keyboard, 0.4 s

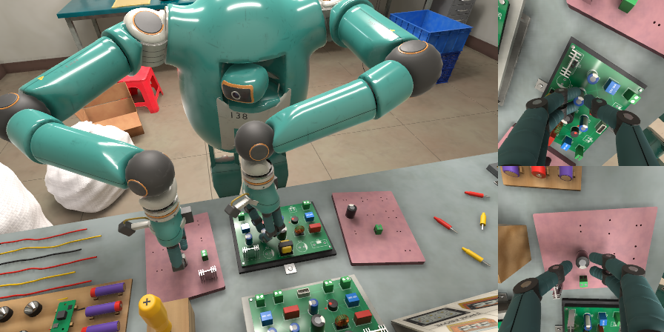R -167 538 329, -1 100 1, -28 -1 96, 24, tips 0 -21 145, 12 20 147, -12 20 147. L 11 542 387, 5 100 -7, -62 9 78, 3, tips 0 11 145, 12 -8 146, -12 -10 146. Base. Camera 594, -3 67 74, 100 4 0

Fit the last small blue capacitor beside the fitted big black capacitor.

R> f8 L> f5 x3
